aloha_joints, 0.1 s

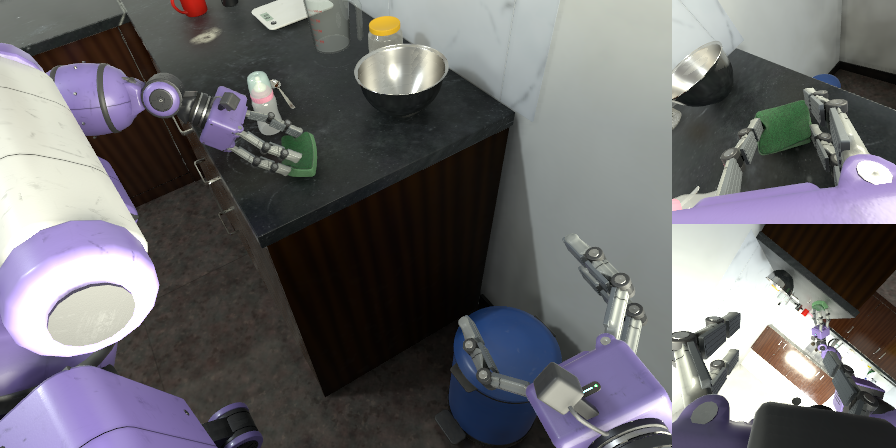R joints 48 40 33 117 -72 86 -61, 534 -181 1032, 28 94 -17, -88 18 -44, 120. L joints -30 74 50 128 100 -28 143, 484 377 884, 71 -39 -58, -59 -78 -20, 67. Torso joints 309. Camera 281 -356 1475, 23 63 -75, 87 -47 -13
[-0.529, 1.292, 0.866, 2.230, 1.749, -0.483, 2.501, 0.52, 0.839, 0.705, 0.569, 2.043, -1.251, 1.502, -1.072, 0.94, 0.309]

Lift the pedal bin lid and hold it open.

[-0.507, 1.270, 0.848, 2.260, 1.677, -0.428, 2.413, 0.52, 0.808, 0.686, 0.528, 2.063, -1.328, 1.488, -1.141, 0.93, 0.310]
